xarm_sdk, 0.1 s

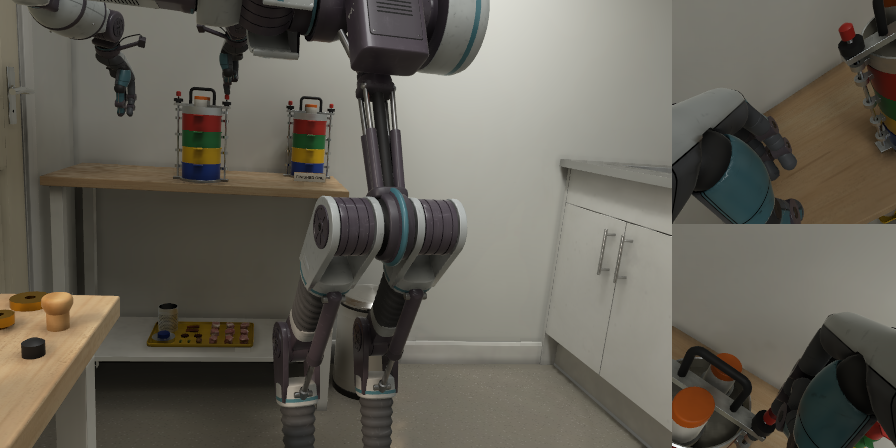R 673 215 1068, 20 -2 -98, 97 -14 20, 0, tips 29 54 100, 26 60 154, 8 54 93. L 652 519 987, 0 0 -100, -99 16 0, 31, tips 22 -32 153, 34 -84 155, 9 -84 155. Base. Camera -1094 407 1023, 93 -30 -20, -29 -95 7
right.set_servo_cartesian([673.5, 214.6, 1067.5, 168.5, -0.5, 81.7])
right.set_gripper_position(0)
right.move_thumb(29.5, 54.2, 100.1)
right.move_index(25.7, 60.4, 153.9)
right.move_middle(8.3, 54.4, 93.1)
left.set_servo_cartesian([651.8, 519.5, 986.7, -179.7, -0.1, -99.2])
left.set_gripper_position(225)
left.move_thumb(21.5, -32.1, 152.9)
left.move_index(34.0, -84.1, 154.7)
left.move_middle(8.8, -83.9, 154.6)
base.move(0.0, 0.0, 0.0)

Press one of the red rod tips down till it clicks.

right.set_servo_cartesian([673.7, 214.4, 1065.9, 168.7, -0.4, 81.7])
right.move_thumb(29.4, 54.4, 100.0)
right.move_index(25.6, 59.8, 153.5)
right.move_middle(8.2, 54.3, 93.1)
left.set_servo_cartesian([652.0, 519.9, 986.1, -179.8, -0.1, -99.2])
left.set_gripper_position(229)
left.move_thumb(22.0, -32.0, 152.9)
left.move_index(34.0, -84.0, 154.8)
left.move_middle(8.7, -84.4, 154.9)
base.move(-0.1, 0.1, 0.0)
